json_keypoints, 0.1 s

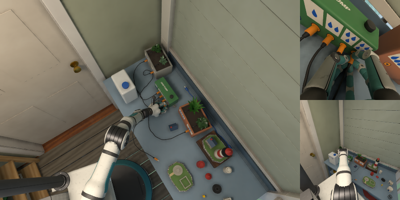R 608 492 27, 79 18 -58, 4 -97 -24, 8, tips 0 -12 145, 20 -7 145, 7 10 146, -7 9 144, -10 -3 144. Base. Camera 418 92 1474, 7 32 -95, 95 -32 -4
{"arm": {"points": [512.4, 470.4, 96.4, 607.1, 505.2, 29.9, 608.1, 478.2, 23.2], "thumb": [0.0, -12.1, 145.4], "index": [20.0, -6.7, 145.2], "middle": [7.0, 10.3, 146.3], "ring": [-6.6, 8.9, 143.8], "little": [-10.5, -3.3, 144.1]}, "base": [0.0, 0.0, 0.000]}

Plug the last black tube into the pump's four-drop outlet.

{"arm": {"points": [524.4, 474.1, 106.9, 614.5, 507.3, 33.7, 614.7, 480.3, 27.0], "thumb": [0.0, 6.3, 133.4], "index": [-2.3, 0.4, 129.9], "middle": [-9.6, -13.1, 125.8], "ring": [7.5, -10.0, 127.3], "little": [13.6, 4.7, 126.6]}}
